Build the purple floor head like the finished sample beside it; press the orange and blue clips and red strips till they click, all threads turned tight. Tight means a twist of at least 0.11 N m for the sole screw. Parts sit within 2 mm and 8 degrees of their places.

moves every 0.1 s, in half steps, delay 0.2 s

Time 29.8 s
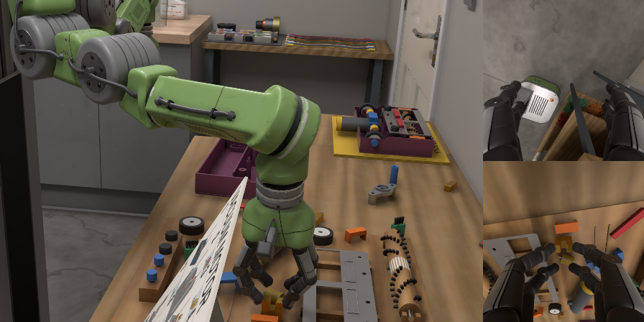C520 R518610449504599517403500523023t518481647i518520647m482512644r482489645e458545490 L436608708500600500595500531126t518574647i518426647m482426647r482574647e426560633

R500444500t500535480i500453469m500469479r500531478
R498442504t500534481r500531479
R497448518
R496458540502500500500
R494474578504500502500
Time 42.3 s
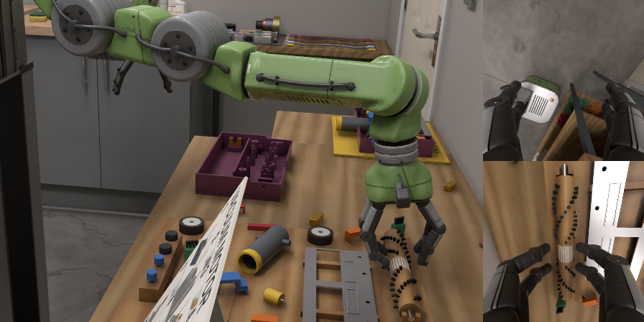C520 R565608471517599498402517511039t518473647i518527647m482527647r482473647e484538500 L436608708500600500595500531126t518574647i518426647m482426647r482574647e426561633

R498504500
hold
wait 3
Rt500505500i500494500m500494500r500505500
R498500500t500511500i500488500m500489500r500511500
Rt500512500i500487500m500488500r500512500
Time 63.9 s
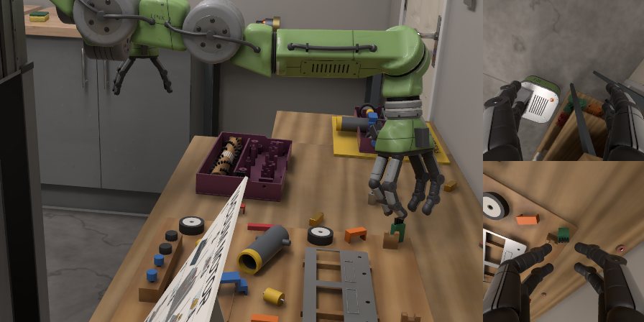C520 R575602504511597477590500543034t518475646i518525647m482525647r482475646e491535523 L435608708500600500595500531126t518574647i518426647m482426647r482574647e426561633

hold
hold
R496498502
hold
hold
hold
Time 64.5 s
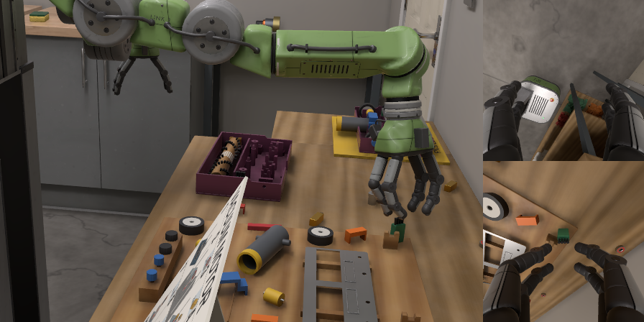C520 R575602504511597477590500543034t518475646i518525647m482525647r482475646e491535523 L436608708500600500595500531126t518574647i518426647m482426647r482574647e426561633

R498514498
R498530498
R496536498
R498530500
R498518500
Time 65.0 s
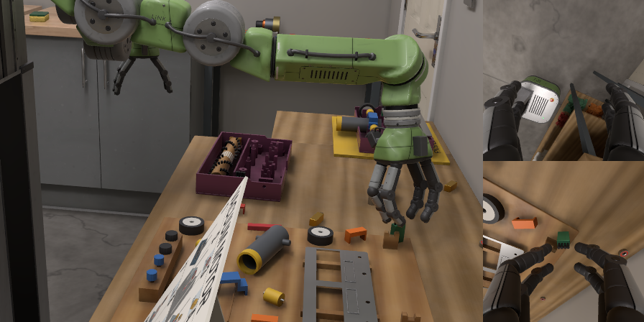C520 R575607504511597477590500543034t518475646i518525647m482525647r482475646e492536523 L436608708500600500595500531126t518574647i518426647m482426647r482574647e426561633

hold
hold
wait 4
R496498498
hold
hold
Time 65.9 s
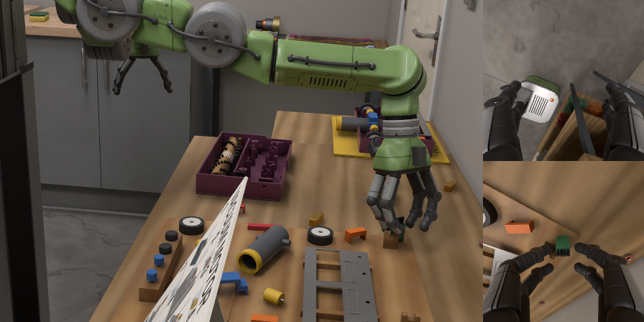C520 R575610504511597477590500543034t518475646i518525647m482525647r482475646e492537523 L436608708500600500595500531126t518574647i518426647m482426647r482574647e426561633

hold
Rt500505500i500494500m500494500r500505500
Rt500511500i500489500m500488500r500511500
Rt500511500i500488500m500488500r500512500
Rt500505500i500495500m500495500r500505500
Rt500509495i500485493m500486493r500513494
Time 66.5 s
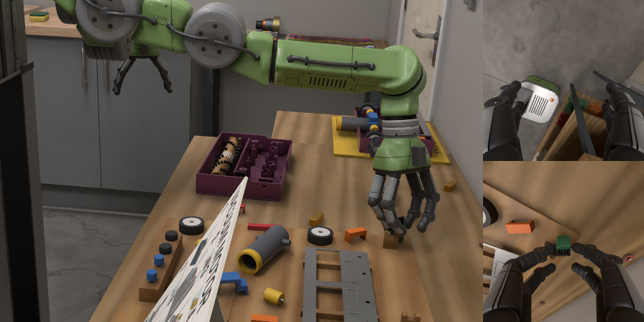C520 R575610504511597477590500543019t518483647i518518647m482516647r482483647e492537523 L436608708500600500595500531126t518574647i518426647m482426647r482574647e426561633

R498496500t500522487i500466480m500470481r500529482
R498478500t500534478i500453465m500458467r500541468
R496456498i500455467m500466474r500534474
R496444498t501534479i500454466r500534475e498484500
R494444502t501533480i500454467m500467476r500534476
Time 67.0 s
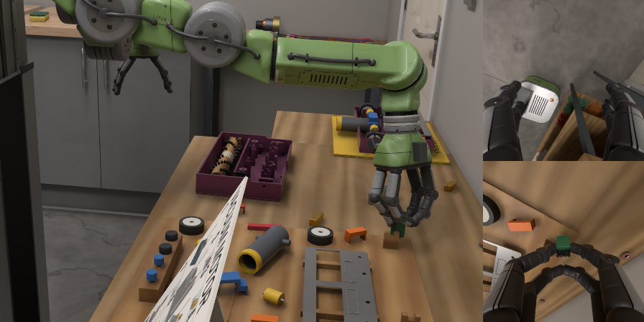C520 R575605504511597477590500543015t518485645i518516646m482504640r482495641e491536523 L436608708500600500595500531126t518574647i518426647m482426647r482574647e426561633

R489450517502488502500
R478460535504472506500
R462476570507452510500
R443492603509436512500
R434498620509426510500
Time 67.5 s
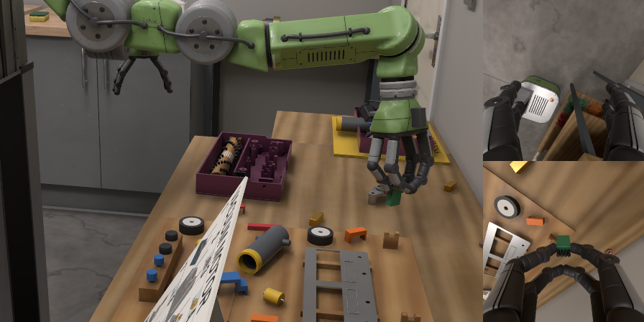C520 R571594512512598482580501560015t519485645i518516646m482504641r482495641e486537526 L436608708500600500595500531126t518574647i518426647m482426647r482574647e426560633

R432500622508422508500
R435502624510422505500
R435502624510422503500
R435500624510420501500
R435500624510420499500
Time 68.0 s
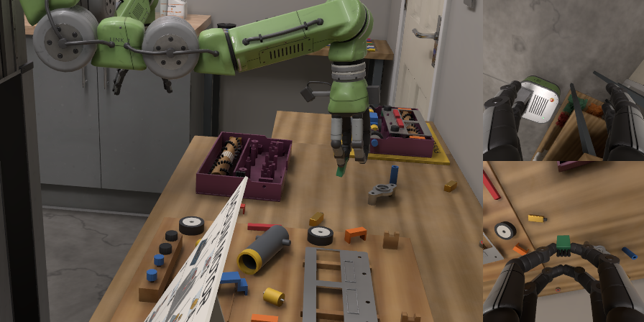C520 R553594545514599499522498598015t519485645i518516646m482504641r482495641e469546535 L436608708500600500595500531126t518574647i518426647m482426647r482574647e426560633

R434500622510422495500
R434502622510422491500
R434502622509422489500
R434500622509424485500
R434500622509424483500
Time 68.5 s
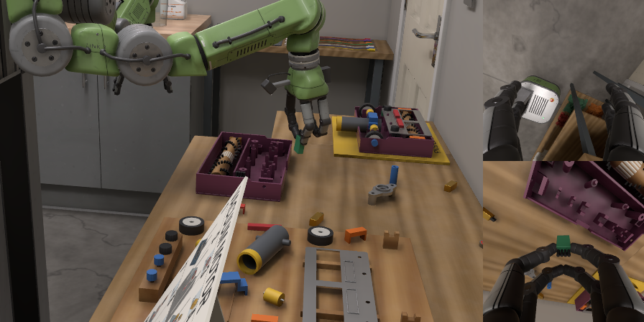C520 R536594579514598517450492587015t519485645i518516646m482504641r482495641e457551543 L436608708500600500595500531126t518574647i518426647m482426647r482574647e426560633

R434500622509424481500
R434500620509426477500
R438502615509430476500t499533480i501453466m500466474
R449510591509444479500
R465516562507458486500i501453466
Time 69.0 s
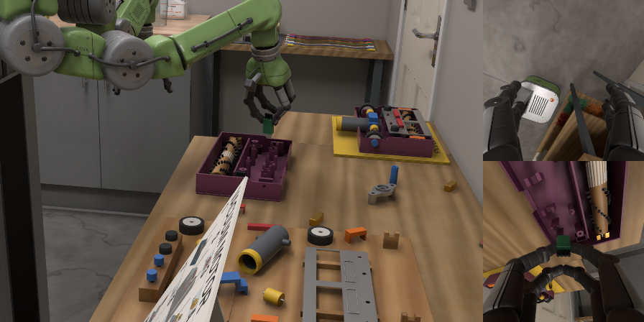C520 R519594612515593533406503535015t519485645i518516646m482504641r482495641e448555549 L436608708500600500595500531126t518574647i518426647m482426647r482574647e426560633

R482514529504478492500i501453466r500534474
Ri501453466
Ri501453466
R500498498502500500500i501453466
hold
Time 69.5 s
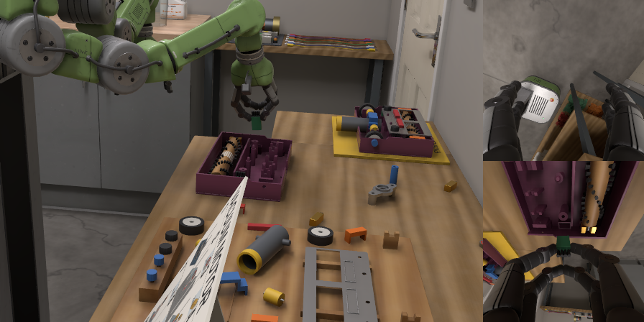C520 R514596621515591538402509516015t518485645i518516646m482504641r482495641e446557550 L436608708500600500595500531126t518574647i518426647m482426647r482574647e426560633

hold
R498516498
R500534496500500502500
R500540496500502504500
R500534496
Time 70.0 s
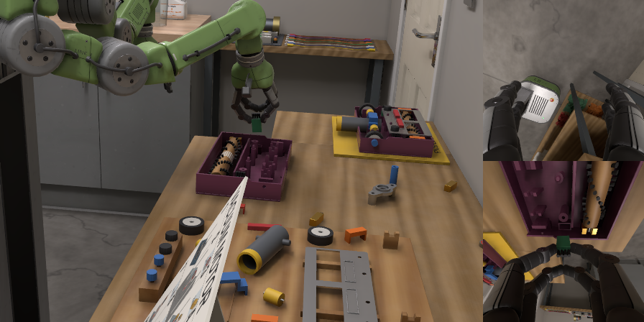C520 R515600620514591539402508516015t518485645i518516646m482504641r482495641e446558550 L436608708500600500595500531126t518574647i518426647m482426647r482574647e426560633

R500524496
R498512496
hold
R496500498
R494500496
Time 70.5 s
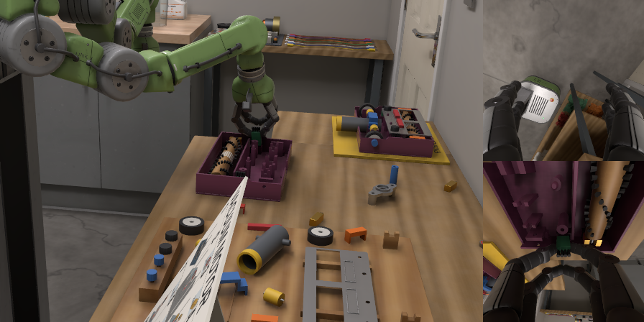C520 R515606620513591539402507517015t518485645i518516646m482504641r482495641e446560550 L436608708500600500595500531126t518574647i518426647m482426647r482574647e426560633

hold
R496498496
hold
R498500500498500502500
R498504500496500504500
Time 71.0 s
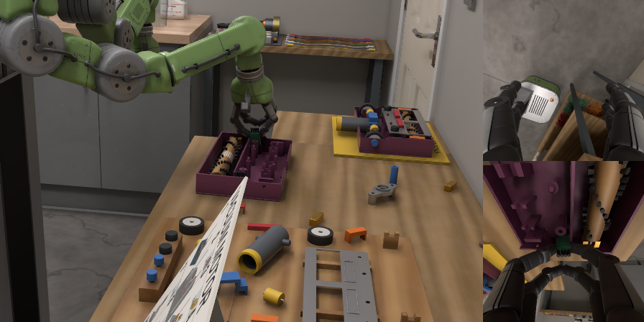C520 R514606620513591539402507517015t518485645i518516646m482504641r482495641e445560549 L436608708500600500595500531126t518574647i518426647m482426647r482574647e426560633

R500506502490500507500
R502508506485498511500
R502508508483498513500
R502508506485500513500
R502510502490500509500
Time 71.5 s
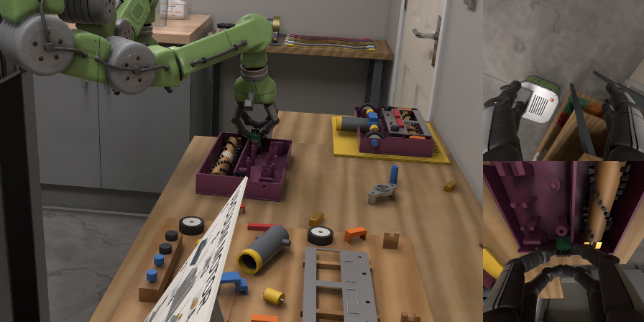C520 R515608621506595529401501516015t518485645i518516646m482504641r482495641e451556555 L436608708500600500595500531126t518574647i518426647m482426647r482574647e426560633

R500512500
R498510498
R498502498
hold
hold
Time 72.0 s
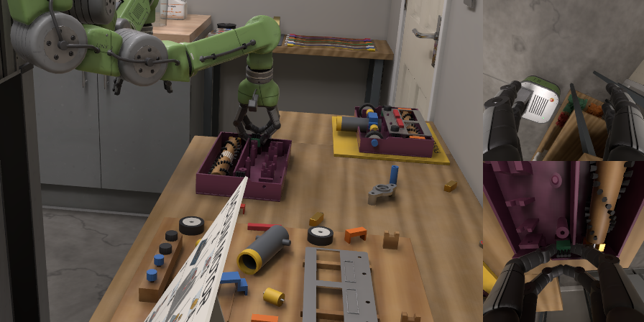C520 R515611621502597525401498515015t518485645i518516646m482504641r482495641e453555557 L436608708500600500595500531126t518574647i518426647m482426647r482574647e426560633

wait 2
Rt500518492i500473487m500481489r500519489
R498500498t500501500i500499500m500499500r500501500
Rt500499500i500501500m500501500r500499500
Rt500499500i500501500m500501500r500499500
Rt500498499i500501499m500501499r500499499
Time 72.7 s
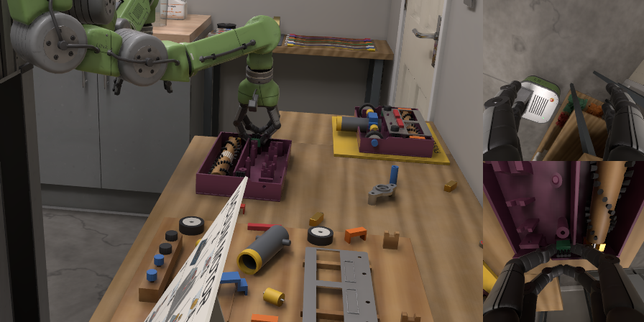C520 R515611621502597525401498516018t518484646i518517646m482505642r482493642e453555557 L436608708500600500595500531126t518574647i518426647m482426647r482574647e426560633

Rm500501500r500499500
Rt500498500i500501500
Rt500499500i500501500m500501500
Rm500505501r500495501
Rt500499501i500501501m500510503r500491503
R498490498i500501500m500511503r500490503
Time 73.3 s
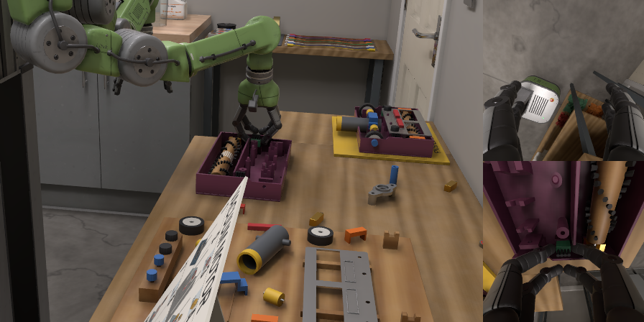C520 R515611621502597525401498516023t518481645i518520646m482507642r482491642e453555557 L436608708500600500595500531126t518574647i518426647m482426647r482574647e426560633

R498480498t501499501i500501500m500509503r500492503
R498466498t501499501i500501500m500506502r500495502
R498458498r500497501
R498470498
hold
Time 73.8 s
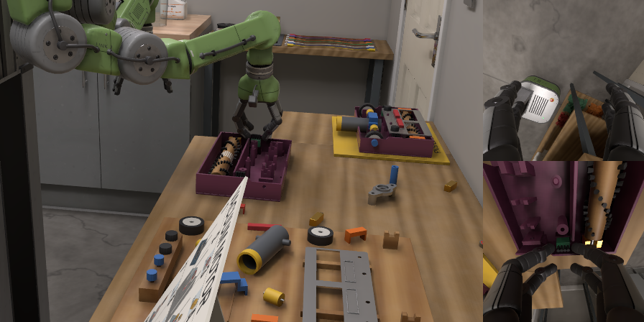C520 R515606621502597525401498516026t519479646i518521646m482520646r482480646e454553557 L436608708500600500595500531126t518574647i518426647m482426647r482574647e426560633

Rr500499500
hold
R498496496t500497500i500503500m500503500r500497500
R497482484t500492500i500509500m500509500r500492500
R498472462498500500500t500490500i500510500m500510500r500490500
R498480422496500500500
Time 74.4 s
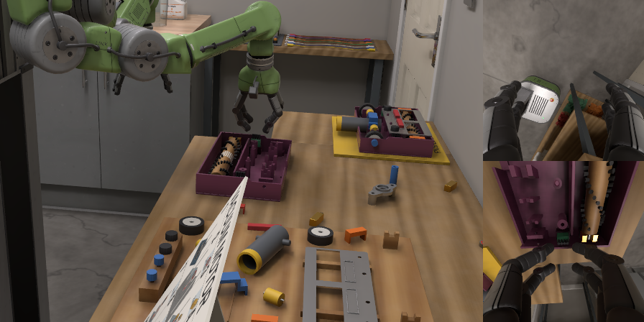C520 R515602620502597525401498516032t519476647i518524646m482524646r482476646e453552557 L436608708500600500595500531126t518574647i518426647m482426647r482574647e426560633

R496492388496500500500
R495498372494498500500
R497500368494498500500e469498446 Le500502502
R497500368494498502500
R497500368492500502500
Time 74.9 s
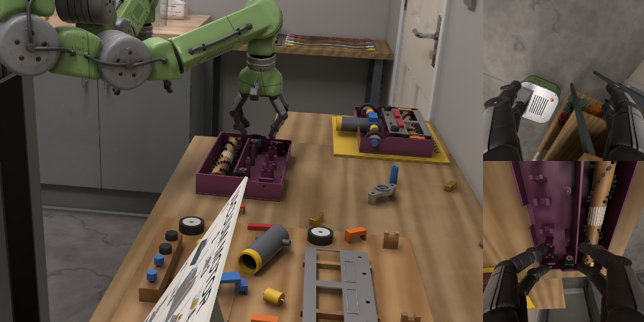C520 R515600592503597522401499515047t519468647i518531646m482531646r482468647e446554543 L436608708500600500595500531126t518574647i518426647m482426647r482574647e426560633

R497502366492500500500
R497500366492498500500
R495500366492498500500e482502467
R497500366492498502500e488508471
R497500366492500502500e495504472
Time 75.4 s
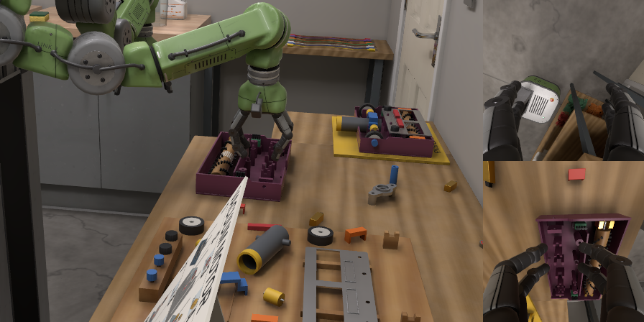C520 R515600557502599517401500514047t519468647i518531646m482531646r482468647e439553532 L436608708500600500595500531126t518574647i518426647m482426647r482574647e426561633

R497500366492500500500
R497502366492498500500e503498472
R497500366e510498471
R497500368494498500500
R497500368492500500500
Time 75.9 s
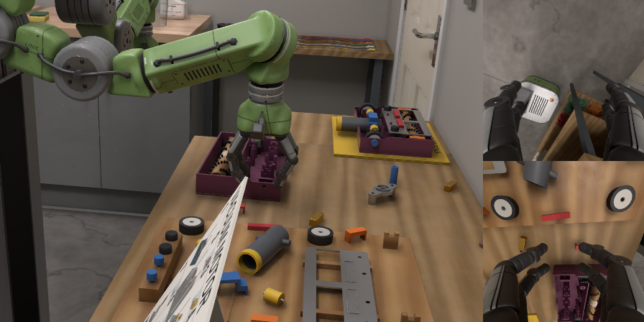C520 R515599521502599513401500513047t519468647i518531646m482531646r482468647e439553524 L436608708500600500595500531126t518574647i518426647m482426647r482574647e426561633

R497500366492500502500
R497500366492498502500
R497500366492498500500
R497500366492498498500
R497500366492500500500
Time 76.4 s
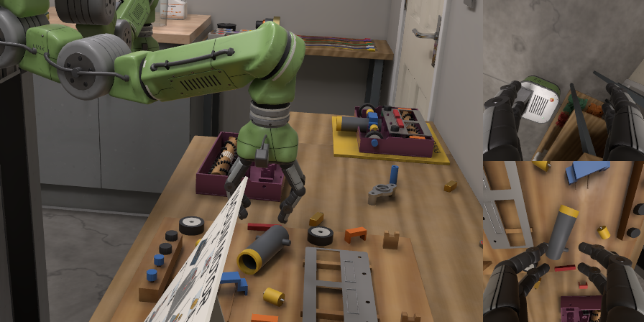C520 R515600486500600507401499512047t519468647i518531646m482531646r482468647e446550514 L436608708500600500595500531126t518574647i518426647m482426647r482574647e426561633

R497500368492500500500
R497498368492498500500
R495502376492498500500
R497512404
R499520438494500498500
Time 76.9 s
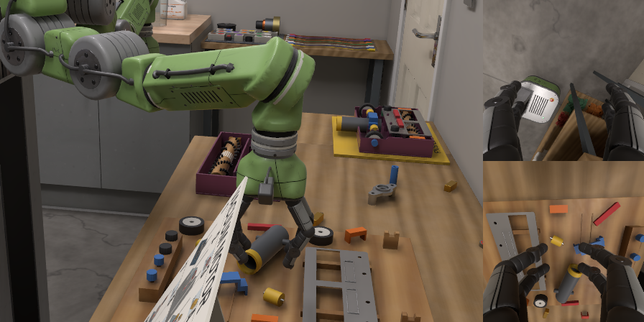C520 R514600451499600502401499511047t519468647i518531646m482531646r482468647e454545497 L436608708500600500595500531126t518574647i518426647m482426647r482574647e426561633

R498514470
hold
R498498500
hold
hold
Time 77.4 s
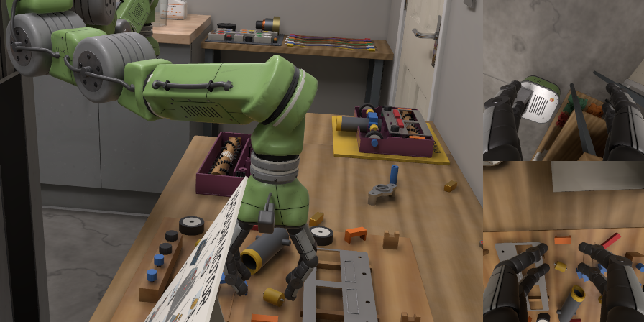C520 R514603442500600500401500511047t519468647i518531646m482531646r482468647e456545493 L436608708500600500595500531126t518574647i518426647m482426647r482574647e426561633

hold
R500500500
R500500502
hold
hold
hold
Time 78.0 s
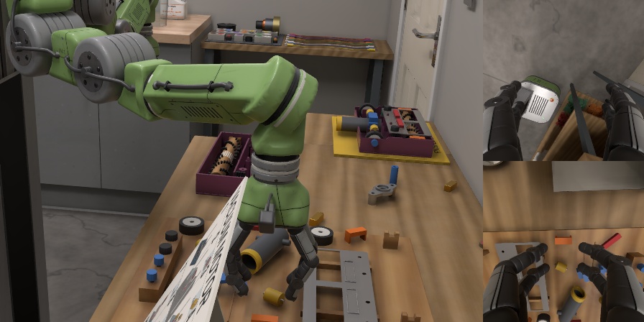C520 R514603442500600500401500511047t519468647i518531646m482531646r482468647e456545493 L436608708500600500595500531126t518574647i518426647m482426647r482574647e426561633

R498522502
R498546504500502500500
R498552504
R498544500
R498526500
hold
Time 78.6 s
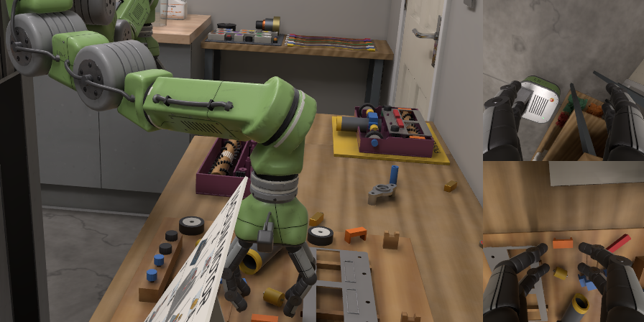C520 R514612443500600500401500512047t519468647i518531646m482531646r482468647e456550493 L436608708500600500595500531126t518574647i518426647m482426647r482574647e426561633

hold
R498498502
hold
hold
hold
R498498502
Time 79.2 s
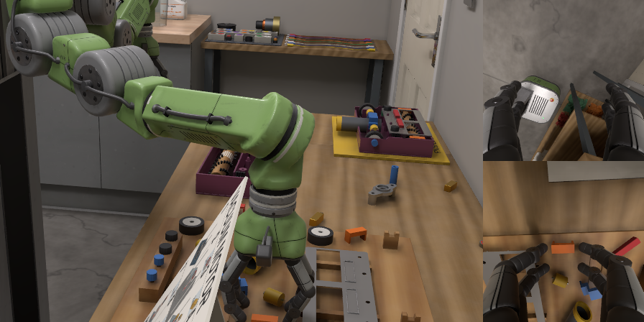C520 R514615443500600500401500512047t519468647i518531646m482531646r482468647e456550493 L436608708500600500595500531126t518574647i518426647m482426647r482574647e426561633

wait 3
Rt500506500i500495500m500495500r500505500
R498500500t500512500i500489500m500489500r500511500
Rt500512500i500488500m500489500r500512500
Rt500502500i500495500m500496500r500505500
Rt500509496i500487495m500489496r500511496
R498496500t500521491i500471487m500474488r500525488
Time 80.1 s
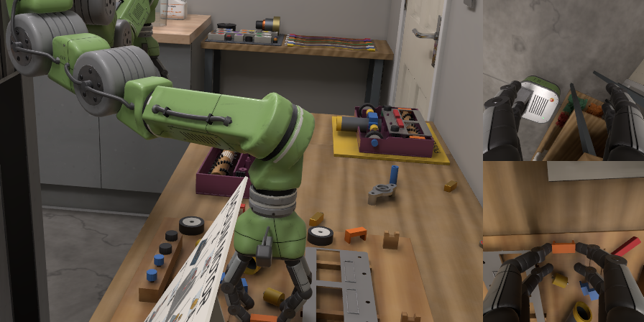C520 R514615443500600500401500512031t519477647i518525647m482522646r482478647e456550493 L436608708500600500595500531126t518574647i518426647m482426647r482574647e426561633

R500478500t500531484i500459477m500462478r500538478
R500456500m500471483r500529483
R498444502t500533484i500457476m500477487r500523487
R496444504500502500500t500532485
R495452520500518500500i500456476
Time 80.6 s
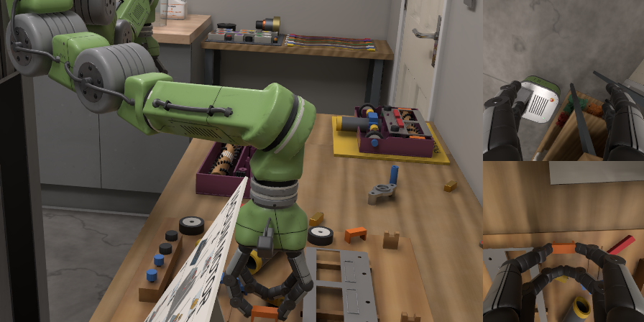C520 R514609443500600500401500512028t519479646i518523646m482505639r482495639e456547493 L436608708500600500595500531126t518574647i518426647m482426647r482574647e426561633

R490464543502538502500
R484480581502568502500
R480492615500594504500e462528568
R475500632500606504500e456532574
R473500636500608504500
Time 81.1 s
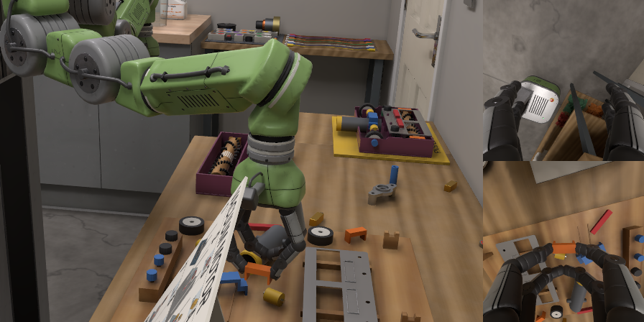C520 R512599455500600500412500548028t519479646i518523646m482505640r482495640e450550503 L436608708500600500595500531126t518574647i518426647m482426647r482574647e426561633

R473500636500608504500
R475500634498608504500
R475502634498610506500
R475502634500610506500
R475502634498608504500
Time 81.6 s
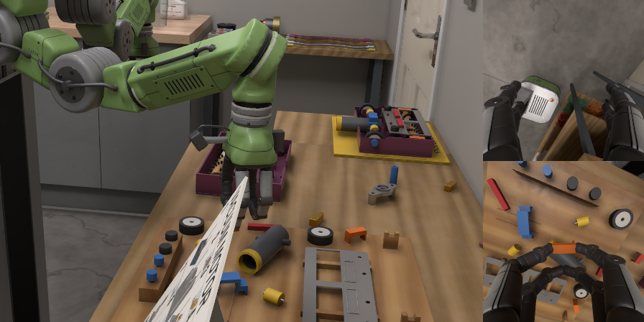C520 R505599491497600499493501600028t519479646i518523646m482505640r482495640e437558520 L436608708500600500595500531126t518574647i518426647m482426647r482574647e426561633

R473502634496608504500
R473502634496608504500
R475502634496608504500
R475502632496608504500
R475502626496604504500
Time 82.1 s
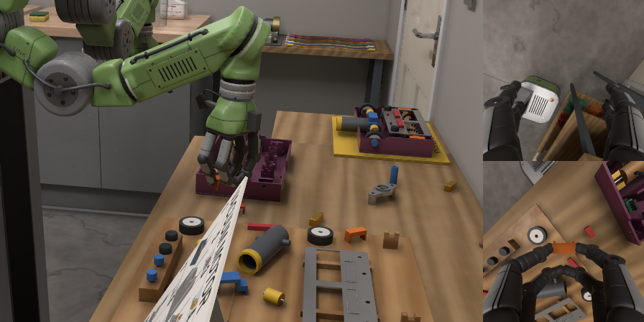C520 R498599527494600499580505560028t519479646i518523646m482505640r482495640e429560528 L436608708500600500595500531126t518574647i518426647m482426647r482574647e426561633

R479510599496586502500
R486516569498562502500
R492514534500534502500
hold
hold
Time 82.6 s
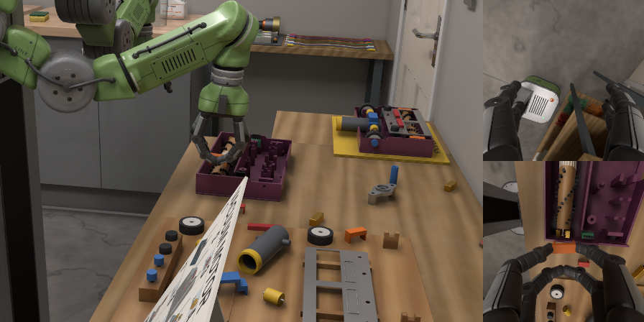C520 R493602553491600500599509488028t519479646i518523646m482505640r482495640e428561531 L436608708500600500595500531126t518574647i518426647m482426647r482574647e426561633

hold
hold
Re490476497
R500500498
R500500496
Re490476497
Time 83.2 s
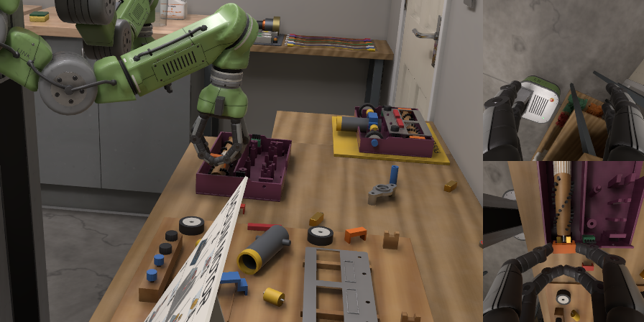C520 R493602553491600501599509486028t519479646i518523646m482505640r482495640e428562531 L436608708500600500595500531126t518574647i518426647m482426647r482574647e426561633

Re490476497
Re490476497
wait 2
R498518500502500502500
R498536500502500506500e504512500
R498530500e502504500
R498516500e500500500
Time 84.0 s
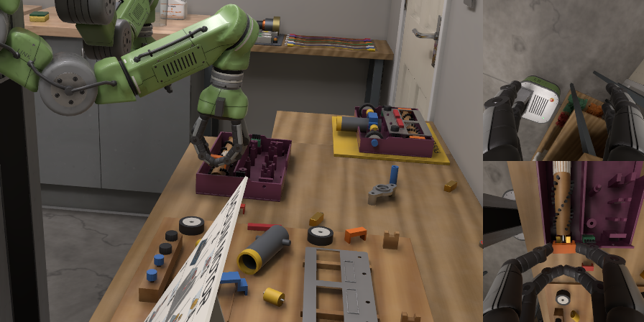C520 R493605553490599502598511486028t519479646i518523646m482505640r482495640e429563531 L436608708500600500595500531126t518574647i518426647m482426647r482574647e426561633

Re498500500
hold
R496498498
R494500498
Re498486498
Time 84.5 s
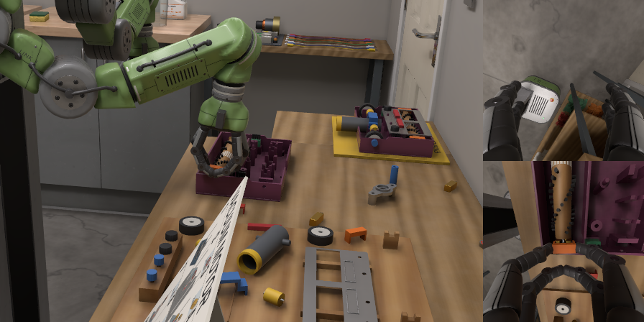C520 R493608553488599502598512486028t519479646i518523646m482505640r482495640e428563531 L436608708500600500595500531126t518574647i518426647m482426647r482574647e426560633

hold
R498500500
R496502500500500496500e492500498
R494504500497500486500e474510493
R492504498497500478500
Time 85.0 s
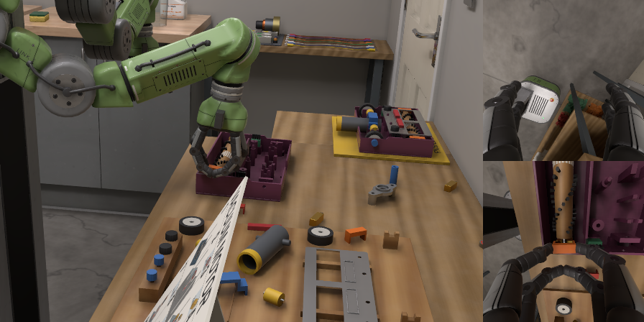C520 R493608553489599502598512486028t519480646i518523646m482505640r482495640e427562531 L436608708500600500595500531126t518574647i518426647m482426647r482574647e426560633

R494502498497500484500
hold
R498500500500500498500
hold
hold
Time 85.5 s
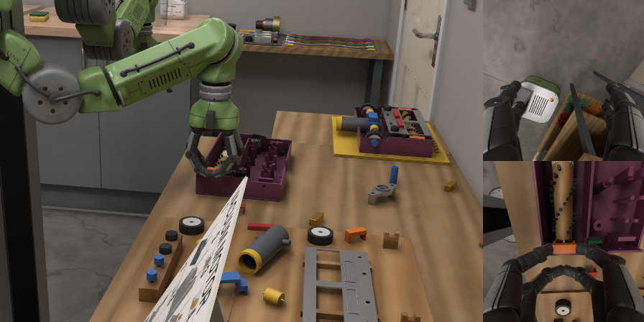C520 R492609553500600500599500486028t519480646i518523646m482505640r482495640e421566529 L435608708500600500595500531126t518574647i518426647m482426647r482574647e426561633

R500500498t500524490i501464484m500482490r500518490
R500502498t500508497i500487496m500494497r500507497
Rt500499500i500500501m500501500r500499500
Rt500499500i500501500
Rt500499500i500501500m500501500r500499500
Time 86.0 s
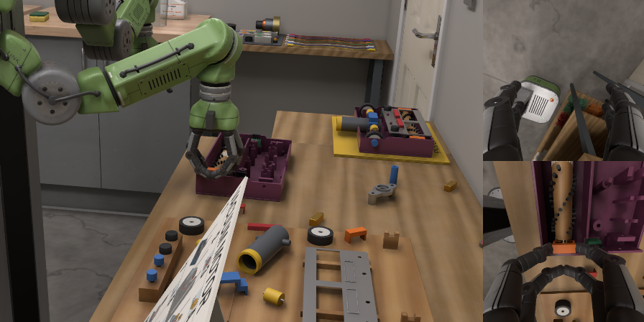C520 R492609553500600500599500486029t519479646i518524646m482505641r482494641e421566529 L436608708500600500595500531126t518574647i518426647m482426647r482574647e426561633

Rt500499500i500501500m500501500r500498500
Rt500495499i500505499m500508501r500492501
Rt500493500i500506500m500515504r500485504
Rt500492500m500516504r500485504
Rt499492501i500503500m500513504r500488504
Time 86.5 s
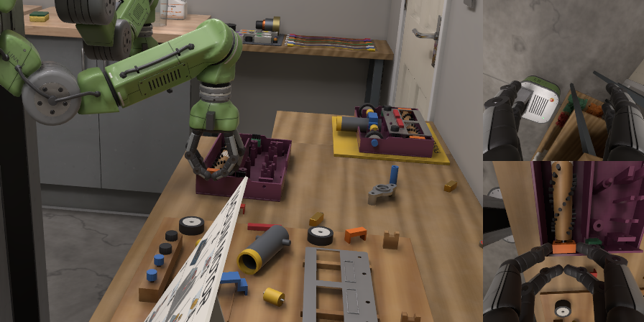C520 R492609553500600500599500486036t519476645i518528646m482511642r482488642e421566529 L436608708500600500595500531126t518574647i518426647m482426647r482574647e426561633

Rt499491501i500504500m500508502r500493502
Rt499491502r500495501
Rt500491502i500505501m500503501
R496502498t500490502
Rt500490502i500506501
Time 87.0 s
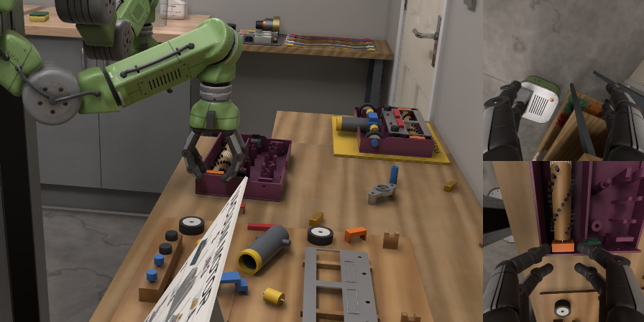C520 R492609553501600500599499486040t518473645i518528646m482527646r482473646e421566529 L436608708500600500595500531126t518574647i518426647m482426647r482574647e426561633

Ri500507501
Rt500490502
R496500498i500508502
R496494498t500489503
R496486498t500490502i500508501
R498478498
R498482498t500497500
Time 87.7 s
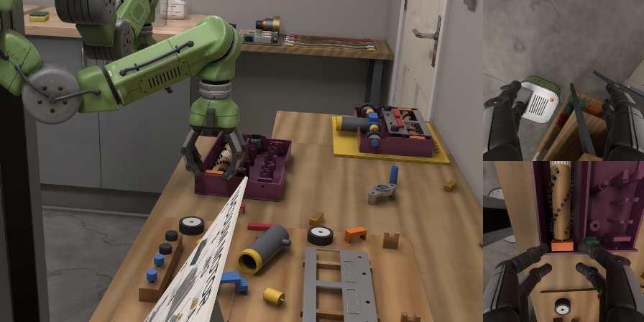C520 R492607553500600500599500486050t518467648i518532647m482528647r482472646e421565529 L436608708500600500595500531126t518574647i518426647m482426647r482574647e426561633

R498490500t500507499i500497500
Rt500509499i500493500
Rt500508499i500492499
R500500498t500502499i500498499m500498500
R502496498498500500500t500506500i500495500m500493500r500506501
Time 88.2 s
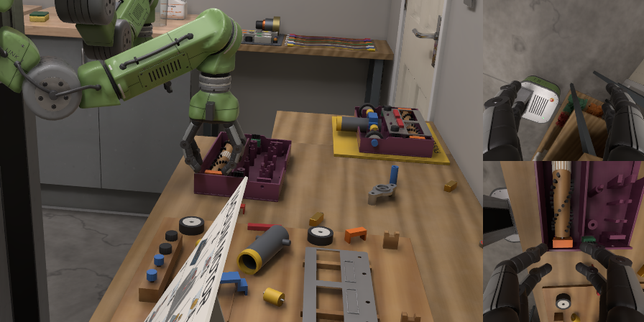C520 R492605553500600500599500486044t518470647i518531647m482528647r482472646e422564529 L436608708500600500595500531126t518574647i518426647m482426647r482574647e426561633

R502492500496500500500t500510500i500491500m500488500r500511500
R502492500496500500500t500512500i500488500m500488500r500512500
Rt500513500i500487500m500489500r500512500
Rt500506500i500489500m500494500r500505500
Rt500505500i500495500m500496500r500505500
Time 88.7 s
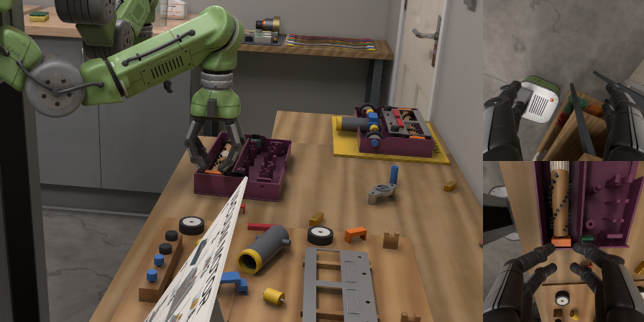C520 R492604553500600497599500486019t518484647i518519647m482515647r482484647e423562530 L436608708500600500595500531126t518574647i518426647m482426647r482574647e426561633

Rt500502499i500498499m500497499r500502499
Rt500507498i500493497m500491497r500509497
Rt500501500i500498500m500499500r500501500
R496508500m500502501
R492518500500502500500m500504501
